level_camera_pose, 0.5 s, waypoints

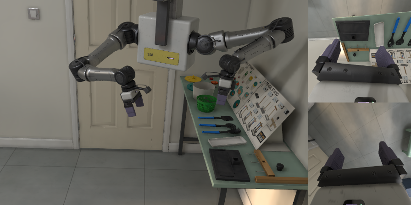R -48 669 1365, 32 94 -5, -31 6 -95, 94. L 354 600 1384, -8 100 -5, 22 7 97, 94. Base. Camera 932, 2 42 91, 100 -6 0
R488667591532594495469506405094 L589650596492600495522507597094 B500500500

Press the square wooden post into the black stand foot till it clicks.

L602659588493599485523516596055
